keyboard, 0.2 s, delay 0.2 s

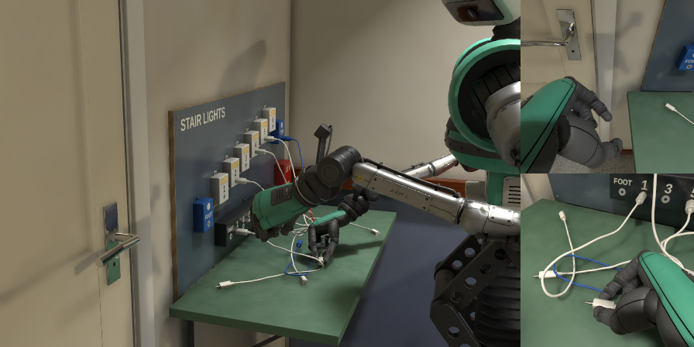R 156 564 1473, -12 81 -58, -98 0 21, 1, tips 16 34 125, 16 56 126, 6 44 66, -9 40 58, -21 40 53. L 26 358 1079, 2 81 59, 100 -1 -2, 14, tips 15 -26 124, 15 -67 126, 7 -43 74, -10 -40 66, -21 -39 60. Base. Camera 1389, 0 23 97, 100 -1 0

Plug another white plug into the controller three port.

R> a14 r21 s13 e13 l1 x1 thumb 1 2 0 index 0 -2 -1 middle 0 1 -1 ring -1 1 0 little 0 1 -1 L> x1
